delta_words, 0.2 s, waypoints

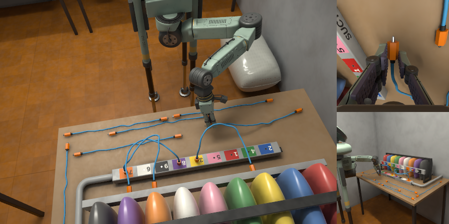R 137 1001 567, 22 93 -29, 13 26 96, 17. Base. Camera 1078, -5 85 53, 100 5 0

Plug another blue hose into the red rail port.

R right 19 up 5 near 11 tipnear 8 cw 10 tipright 12 close 16
